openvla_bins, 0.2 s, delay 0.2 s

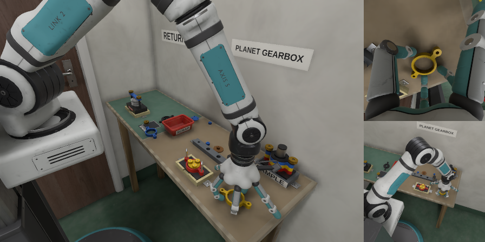R 160 230 592, 2 87 50, -80 31 -51, 64, tips 0 -40 142, 112 -36 130, 24 32 142, -23 32 142, -113 -36 129. Base. Camera 511, -2 -86 -50

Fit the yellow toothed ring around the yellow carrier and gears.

128 129 128 128 128 128 61 128 127 131 128 128 128 130 131 132 126 131 132 129 128 129 128 128 128
